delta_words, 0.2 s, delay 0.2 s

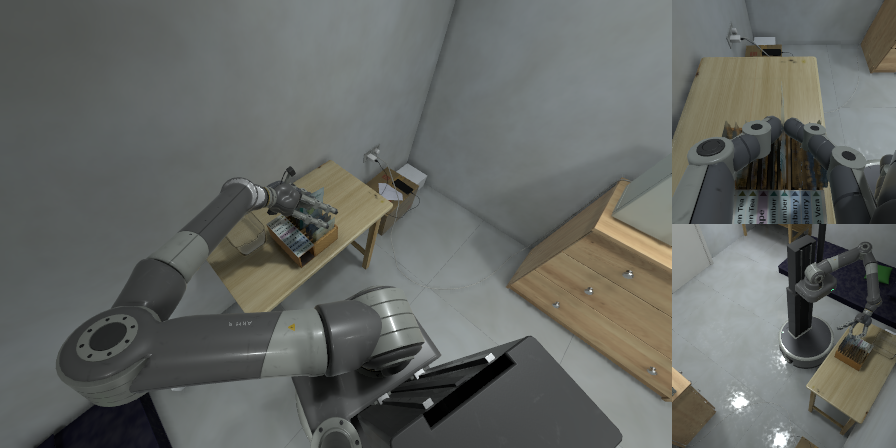R -96 661 579, 56 62 55, 67 5 -74, 0, tips 0 -13 177, 30 117 163, 0 10 180, -30 118 162. Base. Head -28 55. Camera 932, 0 82 57, 100 0 0

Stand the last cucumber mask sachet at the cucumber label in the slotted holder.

R left 1 down 17 tipaway 0t500504499m500494497r500500500 B500500500 E500500
